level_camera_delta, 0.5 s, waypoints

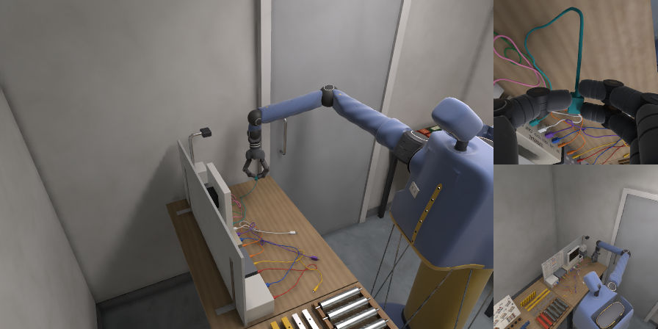R 22 1210 1656, 3 96 -27, 99 -7 -12, 8, tips 0 -16 159, 15 12 160, -15 16 161. Base. Camera 1389, -2 56 83, 100 3 0

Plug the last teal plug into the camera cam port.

R419480536498553501492t500517489i500487493m500482491 B500500500
